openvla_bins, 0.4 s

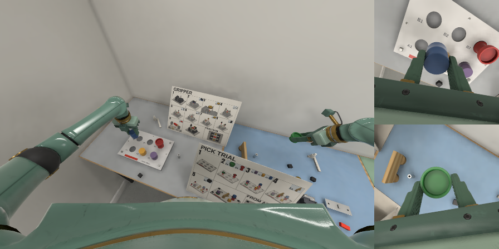R 535 62 597, -20 20 96, 91 -33 26, 48. L -302 45 696, -1 60 80, 100 7 -4, 37. Base. Head 0 53. Camera 738, 0 -60 -80

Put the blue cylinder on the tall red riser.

128 128 128 128 128 128 86 128 128 128 128 128 128 62 161 213 129 128 128
